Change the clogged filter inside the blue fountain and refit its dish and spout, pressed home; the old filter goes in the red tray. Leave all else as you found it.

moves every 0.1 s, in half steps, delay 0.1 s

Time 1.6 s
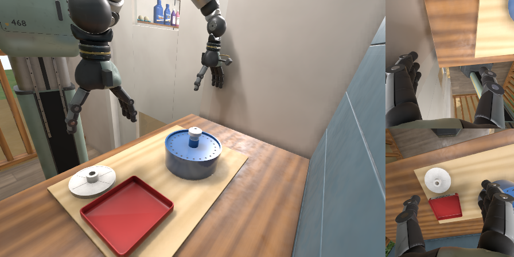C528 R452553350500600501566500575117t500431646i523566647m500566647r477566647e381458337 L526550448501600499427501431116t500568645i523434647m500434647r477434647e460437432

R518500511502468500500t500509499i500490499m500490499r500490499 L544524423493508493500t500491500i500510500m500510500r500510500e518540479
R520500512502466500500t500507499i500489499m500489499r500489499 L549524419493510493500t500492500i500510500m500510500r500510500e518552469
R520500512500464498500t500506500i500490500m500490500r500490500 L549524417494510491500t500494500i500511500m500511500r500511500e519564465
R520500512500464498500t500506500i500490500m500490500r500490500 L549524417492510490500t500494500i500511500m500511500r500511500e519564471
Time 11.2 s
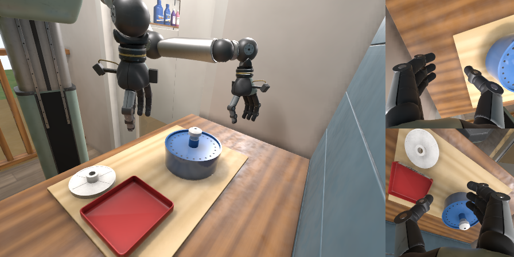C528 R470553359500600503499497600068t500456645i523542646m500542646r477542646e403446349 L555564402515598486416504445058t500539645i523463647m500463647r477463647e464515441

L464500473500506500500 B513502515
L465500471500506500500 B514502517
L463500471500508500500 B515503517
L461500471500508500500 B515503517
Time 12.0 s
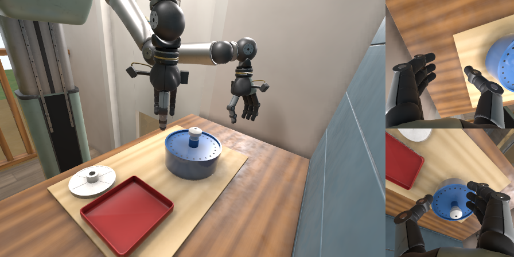C528 R489553364499600503489497599068t500456645i523542646m500542646r477542646e424446348 L555563402515598486416505446058t500539645i523463647m500463647r477463647e465522443

L463500471500506500500 B515503518
L463500471500506500500 B515503517
L464500473500506500500 B514503516
L466500474500506500500 B513503515
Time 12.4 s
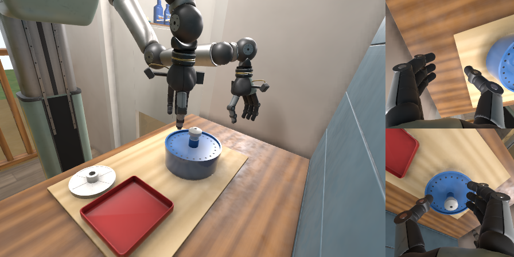C528 R499553368499600503484497599068t500456645i523542646m500542646r477542646e434446348 L555563402515598486416505445058t500539645i523463647m500463647r477463647e467525445

L469500478500506500500 B512502513
L473500481 B510502511
L477500482500504500500 B509502510
L479500484 B507502509
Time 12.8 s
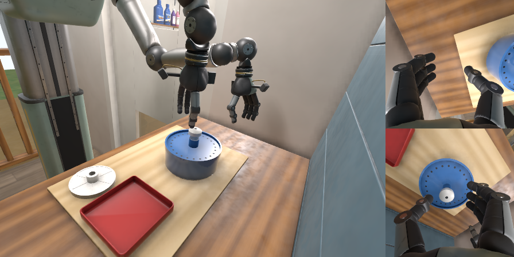C528 R506553371499600503480496598068t500456645i523542646m500542646r477542646e442446349 L555564402515598486417505445058t500539645i523463647m500463647r477463647e468527446

L484500489498504500500 B506501507
L487500492 B504500505
hold
L494500497
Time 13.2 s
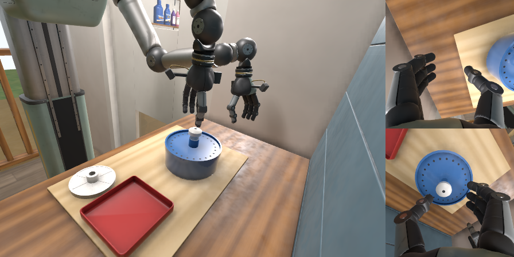C528 R510553373499600503478497597068t500456645i523542646m500542646r477542646e445446349 L555563403515598485416504445058t500539645i523463647m500463647r477463647e468528446

hold
hold
hold
hold
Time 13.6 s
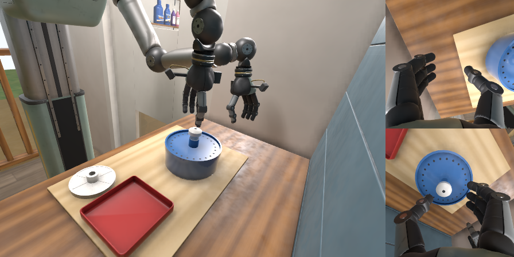C528 R509553373499600503478497598068t500456645i523542646m500542646r477542646e445446349 L555563402515598485416504445058t500539645i523463647m500463647r477463647e468528446

hold
hold
R499502494 L491500492499504504500
R504504489 L485502483501508508500
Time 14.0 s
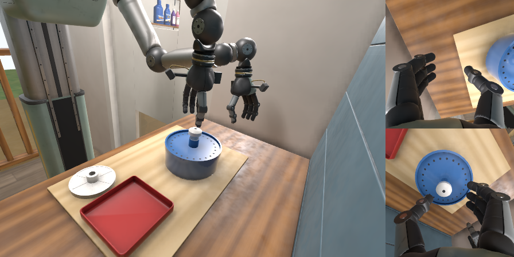C528 R510553372499600503478497597068t500456645i523542646m500542646r477542646e445446349 L554563402514598485416503446058t500539645i523463647m500463647r477463647e468528446

R506504487e502514500 L475506467501512514500
R504504489e501518494 L468508454502518521500
L461508446502522525500
L459508446502522525500
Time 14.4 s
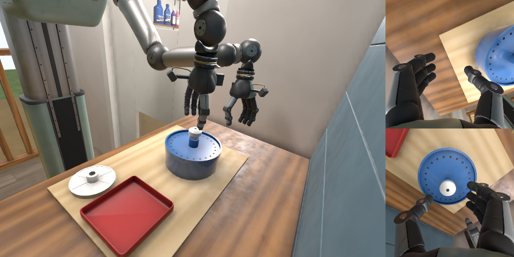C528 R511554370499600504478496597068t500456645i523542646m500542646r477542646e445449348 L548565393498599485410491457058t500539645i523463647m500463647r477463647e470523439

L459508446504522525500
L461506446504522525500
R498500500 L461508446502522525500
L464508451500520522500
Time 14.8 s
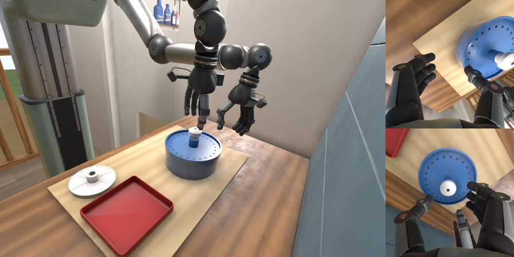C528 R511554370499600503478496598068t500456645i523542646m500542646r477542646e445448348 L539567381477597490407475472058t500539645i523463647m500463647r477463647e474514430

L472506462501514518500
L480504476500510512500
hold
L496500499
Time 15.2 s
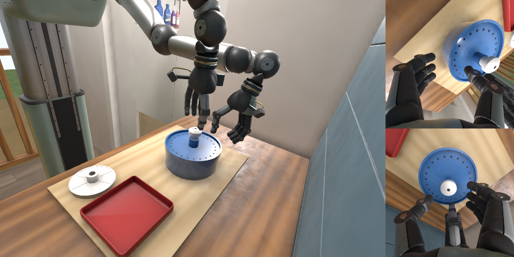C528 R511554370499600503478496597068t500456645i523542646m500542646r477542646e445448348 L535568375466594492408465480058t500539645i523463647m500463647r477463647e477507425

hold
hold
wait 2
L496500501
hold
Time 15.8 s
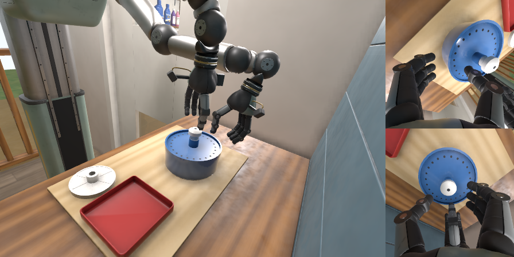C528 R511554370499600503478496598068t500456645i523542646m500542646r477542646e445448348 L535567375467594492408466479058t500539645i523463647m500463647r477463647e477507425

hold
L496500501
hold
hold
R496518497t500504500i500496500m500496500r500496500 L491516496
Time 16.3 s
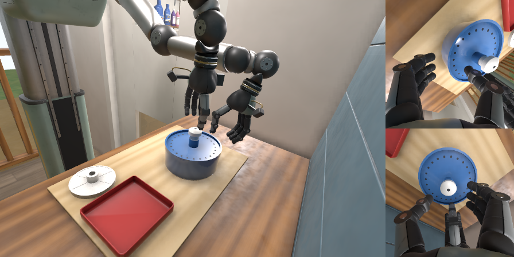C528 R511554370499600503478496598068t500456645i523542646m500542646r477542646e445448348 L535567375467594492408466479058t500539645i523463647m500463647r477463647e477508425

R497534495t500507500i500493500m500493500r500493500e505536495 L483530491
R497544495t500510500i500490500m500490500r500490500e504548499 L485540493
R499546496t500512500i500489500m500489500r500489500e503548505 L491540494
R498534498t500512500i500488500m500488500r500488500e501534506 L492534499
